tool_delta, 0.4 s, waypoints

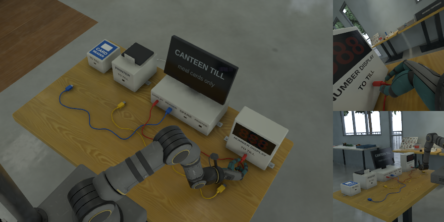R 335 1124 612, 52 27 81, 81 14 -57, 8, tips 13 25 104, 13 54 105, 6 36 62. Base. Camera 1913, 3 80 60, 100 -4 0

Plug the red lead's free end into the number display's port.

R501499499500500500492t500506500i501493500m500500500
